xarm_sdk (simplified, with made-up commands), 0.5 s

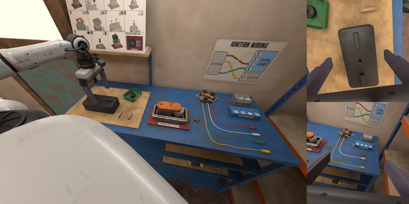R 382 -254 358, 73 47 -50, 57 -82 5, 128. L 285 592 119, 3 3 -100, -86 -52 -4, 121. Base. Head 42 43. Camera 132 56 494, 54 49 -68, 67 -74 0
right.set_servo_cartesian([381.8, -254.2, 357.9, 174.4, -60.1, 39.3])
right.set_gripper_position(850)
left.set_servo_cartesian([284.9, 592.3, 118.8, -177.8, 0.5, -58.8])
left.set_gripper_position(807)
base.move(0.0, 0.0, 0.0)
head.move(42.0, 42.9)

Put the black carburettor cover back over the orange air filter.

right.set_servo_cartesian([381.8, -254.3, 357.8, 174.4, -60.0, 39.3])
left.set_servo_cartesian([271.5, 612.6, 106.9, -179.8, 0.1, -58.9])
base.move(0.0, 0.1, 0.0)
